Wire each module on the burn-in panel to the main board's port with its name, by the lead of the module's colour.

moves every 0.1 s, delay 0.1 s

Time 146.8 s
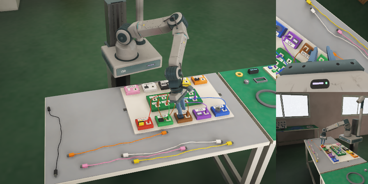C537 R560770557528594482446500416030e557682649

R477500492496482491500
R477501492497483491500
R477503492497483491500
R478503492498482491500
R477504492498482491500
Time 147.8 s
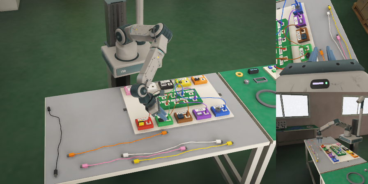C537 R537773549563578504506500400030e531686618

R483516494502482491500
R486519496503482491500
R491522497503483491500
R494526499503485492500
R497527500502489494500
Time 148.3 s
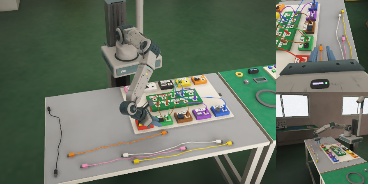C537 R529784546570565530539500408030e512707602

R501524501501494497500
R503517502
R503509501
R501503500500500500500
R500500500
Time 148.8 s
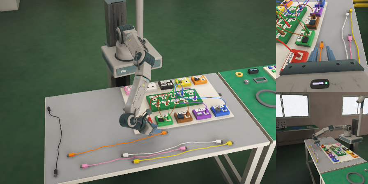C537 R529793547570562536546500411030e509715601

hold
hold
R506502504500499500500
R512506507500498500500
R518511510500496500500
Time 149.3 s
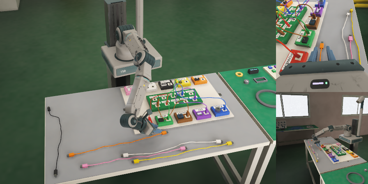C537 R532794548569562538548500412030e511715601

R519515511501495500500
R517519510501495500500
R513521508500496500500
R508517505
R503511502
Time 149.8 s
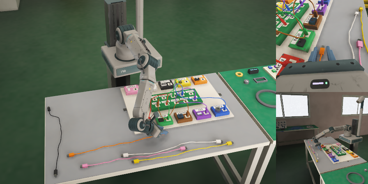C537 R539802553566561543554500416030e514721602

R501504500
hold
R500500500
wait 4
R499501500
hold
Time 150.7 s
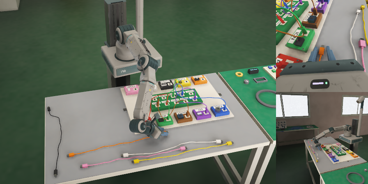C537 R539804553566561543554500416030e514723602

hold
hold
R500500500500500500470
hold
hold
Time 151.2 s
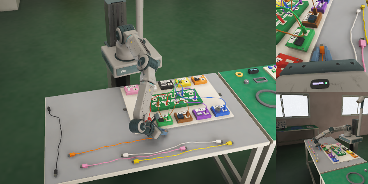C537 R539804553566561543554500416016e514723602

hold
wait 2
R501488500
R503476500500501500500
R508466499499506502500
R511464499498511505500e525459513
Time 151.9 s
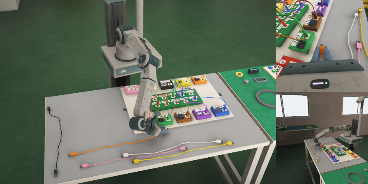C537 R540798553567562542553500415016e515719603

R514467498497515506500e529457519
R515473497497517507500
R516479497498518508500
R517479496498518508500
R519481497498518508500
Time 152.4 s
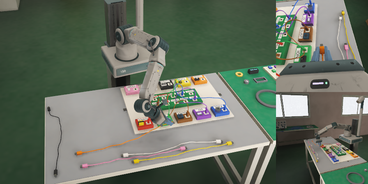C537 R548783551567572517523501403016e531696614

R520482496498518508500
R522484497499518508500
R522484496500518508500
R523485496500518508500
R523487496500518508500
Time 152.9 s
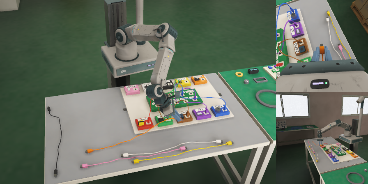C537 R559774549558582495491501400016e542685628

R524488497501518508500e523495527
R524488498502518508500e523499526
R525489498503518508500
R525490498503518508500
R525491498503518507500
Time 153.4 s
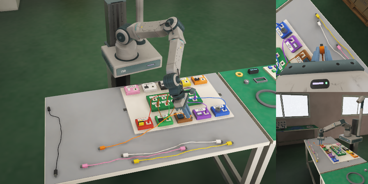C537 R572768548541589483460501408016e553684640

R525491499504519507500
R525491499504519507500
R525492500505518507500
R526493501505518506500
R525494503506519505500
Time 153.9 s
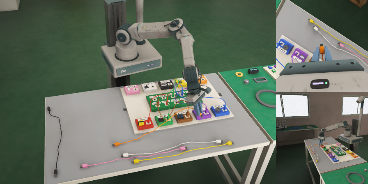C537 R585764547523595479433500426016e559691645

R525495505506519505500
R524495506506518505500
R524496508507518504500
R523496510507518504500
R521497514508518503500
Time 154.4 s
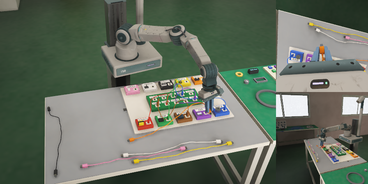C537 R597762550510598484414500449016e560698643

R518499518508518503500
R514499521508519502500
R510501524508518502500
R505501525508518502500
R501502526509518501500
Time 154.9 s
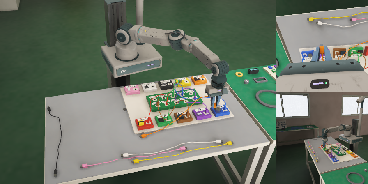C537 R604762562501600497402500482016e559703639

R497503527509518501500
R494503527509518500500
R492504526508518500500
R490504525508518499500
R489505525509518499500
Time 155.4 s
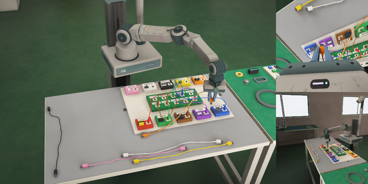C537 R601764575503599512401501515016e563699648

R488505525509518498500
R487506524508518498500e507493518
R487505523508518497500
R486507523508518497500
R486507523508517496500
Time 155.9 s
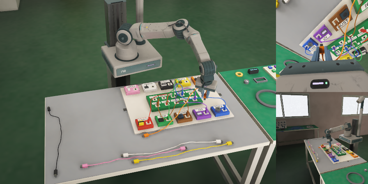C537 R595767588513596524411501547016e566693658

R485508522507517496500
R485508522507518496500
R485509521507518495500
R485509521506518494500
R484510521506518494500e500490512
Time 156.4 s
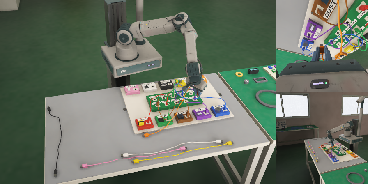C537 R587771599530591528431501572016e566687665

R484511521506517494500e501493512
R485513519505517494500
R486514518504518494500
R486515518504518493500
R487517517504518493500
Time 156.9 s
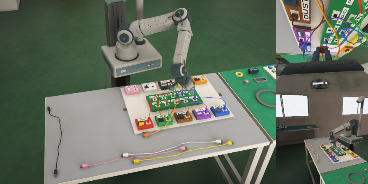C537 R580778609549584523457501591016e566683670

R488522515503516493500e502504501
R489525513502514494500e503509498
R493524509501509496500e504513496
R496520504e504513495
R498512502
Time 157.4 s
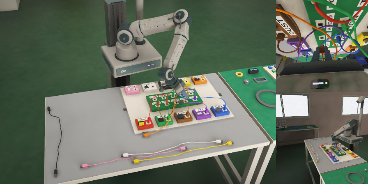C537 R575789615560579514477500597016e568687669

hold
hold
hold
R500500499
hold
hold
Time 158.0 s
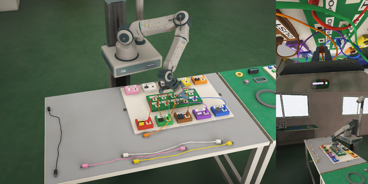C537 R575790615560579514477500597016e568688669

R500500499
hold
hold
hold
R499502501501499500500
R498505502
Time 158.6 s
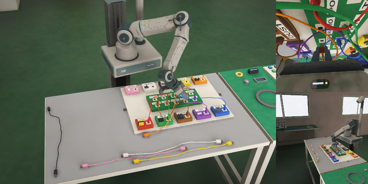C537 R575790614560579514476500597016e568688668

R498506501
R499505501501500501500
R500505501
R500506500500500500500
R500506500
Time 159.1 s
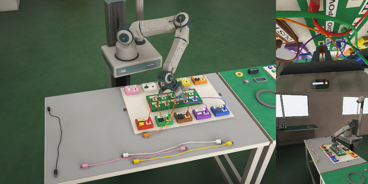C537 R575793615559579516476499597016e568690667

R499505500
R500503500
hold
R500502500
hold
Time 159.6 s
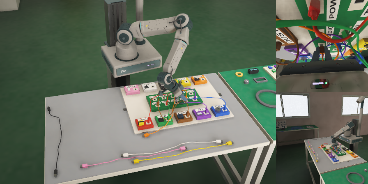C537 R575794615560579516476499597016e568691666

R500503500
R500507500
R500512500
R500515500e504513499
R500517501
R500514501
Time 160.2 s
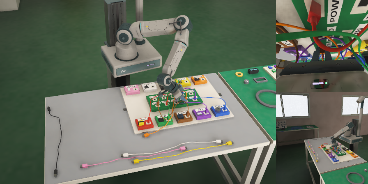C537 R575797615561577516476499597016e569693665

hold
hold
R501506501
R500500501
R500498501
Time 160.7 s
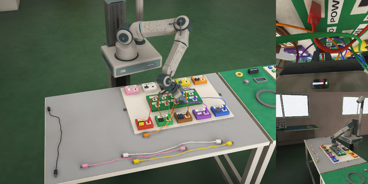C537 R575797615560578516476499597015e569693665

hold
hold
R500500500
hold
hold
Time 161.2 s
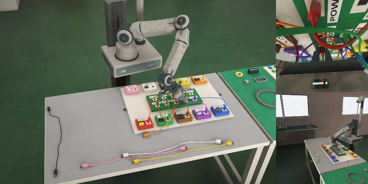C537 R575797615559579516476499597015e569692666

hold
R499500500500500500514
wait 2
R500500500
R500499500
R495492499
